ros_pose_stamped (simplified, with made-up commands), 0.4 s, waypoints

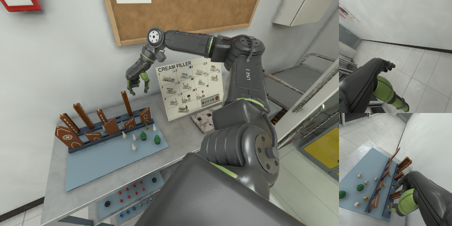R 459 -349 227, -3 1 -100, 55 84 -1, 23, tips 15 20 124, 15 74 125, 7 43 74, -10 40 65, -21 39 59. L 269 483 255, 0 1 -100, -85 -53 -1, 96, tips 15 12 123, 21 -106 124, 4 -106 125, -13 -107 122, -28 -104 102. Base. Head -52 46. Camera 70 -64 565, 43 -55 -72, -79 -61 0
right_pose: {position: {x: 0.4589, y: -0.3492, z: 0.2266}, orientation: {x: -0.285, y: -0.958, z: -0.001, w: 0.015}}
right_gripper: {position: 0.0231}
right_thumb: {thumb_x: 0.0149, thumb_y: 0.0203, thumb_z: 0.1244}
right_index: {index_x: 0.0152, index_y: 0.0736, index_z: 0.1253}
right_middle: {middle_x: 0.0066, middle_y: 0.0431, middle_z: 0.0741}
right_ring: {ring_x: -0.0098, ring_y: 0.0399, ring_z: 0.0655}
right_little: {little_x: -0.0214, little_y: 0.0393, little_z: 0.0595}
left_pose: {position: {x: 0.2691, y: 0.4825, z: 0.2554}, orientation: {x: -0.874, y: 0.486, z: -0.001, w: 0.004}}
left_gripper: {position: 0.0960}
left_thumb: {thumb_x: 0.0150, thumb_y: 0.0120, thumb_z: 0.1231}
left_index: {index_x: 0.0211, index_y: -0.1057, index_z: 0.1242}
left_middle: {middle_x: 0.0040, middle_y: -0.1062, middle_z: 0.1253}
left_ring: {ring_x: -0.0126, ring_y: -0.1069, ring_z: 0.1215}
left_little: {little_x: -0.0281, little_y: -0.1044, little_z: 0.1022}
base: {forward: 0.0000, left: 0.0000, turn_left: 0.000}
head: {pan: -0.913, tilt: 0.798}

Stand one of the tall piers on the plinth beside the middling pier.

right_pose: {position: {x: 0.5592, y: -0.3300, z: 0.2220}, orientation: {x: -0.227, y: -0.974, z: 0.000, w: 0.002}}
right_gripper: {position: 0.0234}
right_thumb: {thumb_x: 0.0148, thumb_y: 0.0200, thumb_z: 0.1244}
right_index: {index_x: 0.0152, index_y: 0.0735, index_z: 0.1255}
right_middle: {middle_x: 0.0065, middle_y: 0.0432, middle_z: 0.0743}
right_ring: {ring_x: -0.0098, ring_y: 0.0400, ring_z: 0.0656}
right_little: {little_x: -0.0209, little_y: 0.0394, little_z: 0.0589}
left_pose: {position: {x: 0.2698, y: 0.4828, z: 0.2553}, orientation: {x: -0.874, y: 0.486, z: -0.001, w: 0.003}}
base: {forward: -0.0001, left: -0.0001, turn_left: 0.000}
